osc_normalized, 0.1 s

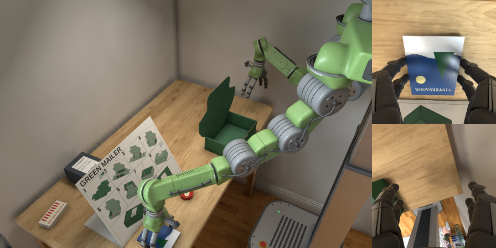R 459 -301 135, 2 0 -100, -31 -95 0, 126, tips 18 -74 146, 18 73 147, -18 73 147, -18 -73 147. L 434 628 15, -1 0 -100, -6 100 0, 99, tips 18 56 147, 18 -59 147, -18 -58 147, -18 56 147. Base. Camera 6 1088 1042, 42 -65 -63, -84 -54 -1

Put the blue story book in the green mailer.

[0.000, 0.000, 0.000, 0.000, 0.000, 0.000, -1.00, 0.000, 0.000, 0.000, 0.000, 0.000, 0.000, 0.000, 0.000, 0.000, 0.000, 0.000, 0.000, 0.000, 0.000, 0.000, 0.000, 0.000, 0.000, -0.25, 0.000, -0.054, -0.013, 0.000, 0.077, -0.022, 0.000, 0.077, -0.022, 0.000, -0.075, -0.025, 0.000, 0.000, 0.000]
